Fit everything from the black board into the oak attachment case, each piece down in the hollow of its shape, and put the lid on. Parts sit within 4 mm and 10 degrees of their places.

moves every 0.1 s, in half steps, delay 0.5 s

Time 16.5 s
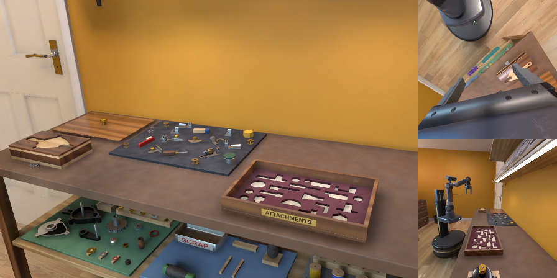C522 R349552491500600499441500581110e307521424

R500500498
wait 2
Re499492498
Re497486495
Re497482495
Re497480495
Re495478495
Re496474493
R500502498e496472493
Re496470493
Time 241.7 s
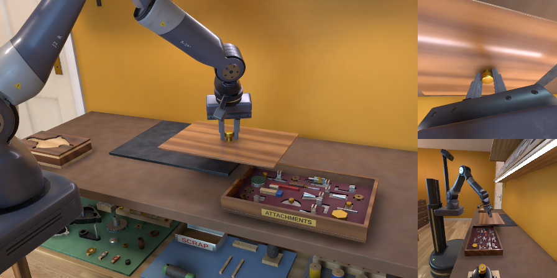C522 R510601497499594535400499499025e453489452

R578510424
R567526434
R554538445
R532530469
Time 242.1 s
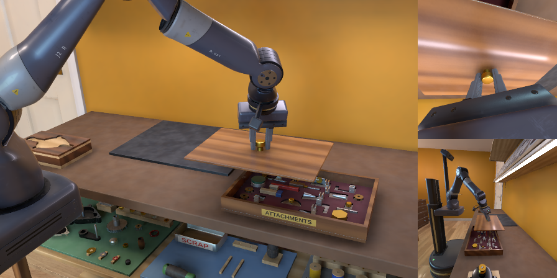C522 R529601479499593535400499499025e462495443

R514514485
R503502495
hold
hold
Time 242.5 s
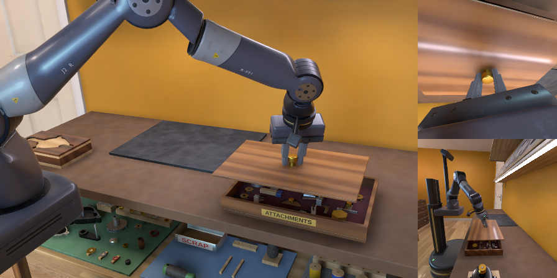C522 R545606463499593536400499499025e472507434

hold
hold
R496496501
R493496502
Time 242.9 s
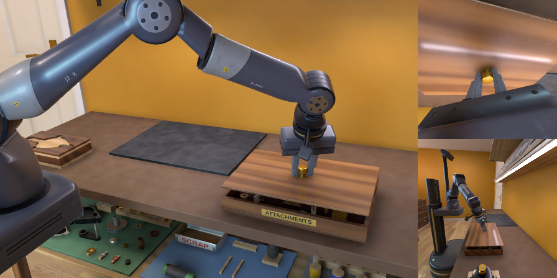C522 R549610460499593536400500499025e476513432

hold
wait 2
R498502500502500500500
R497508497504502499500
R497508497506502499500
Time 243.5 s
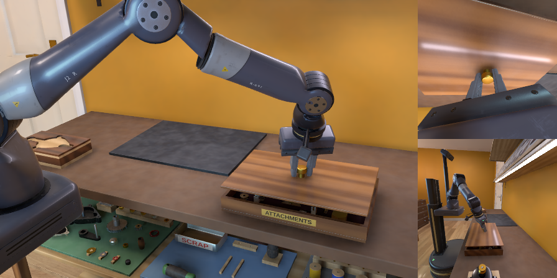C522 R548610461499593536400500499025e476513432

R499504498506500499500
R499504498
R499502498
R499498496
R499498494
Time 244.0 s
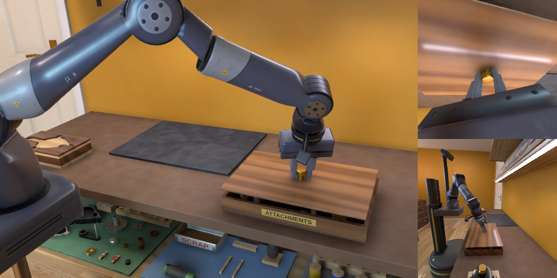C522 R548612460500593538400500500025e476513432

R499498494498500500500
R499498494
R499500498496500499500
R498502500496500499500
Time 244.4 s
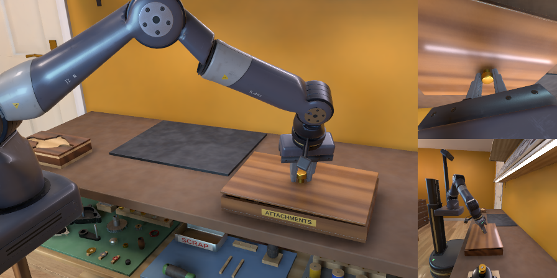C522 R548614460500592539400500500025e477515431

R498502501496500499500
R498502500
R498500500498500500500
hold
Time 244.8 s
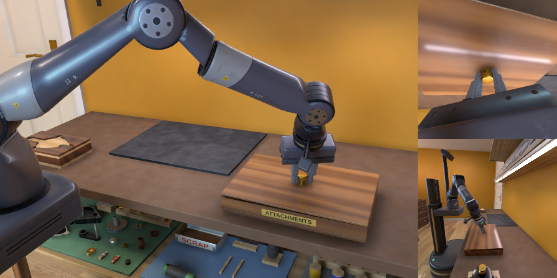C522 R548614459500592538400500500025e477515430

hold
hold
hold
R498500500500500500515
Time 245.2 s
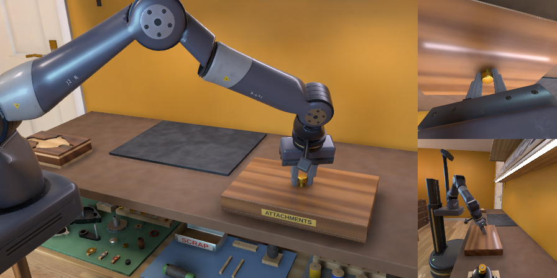C522 R548616459500593536400500500025e477516431

hold
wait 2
R496496501
R498490501
R498474500
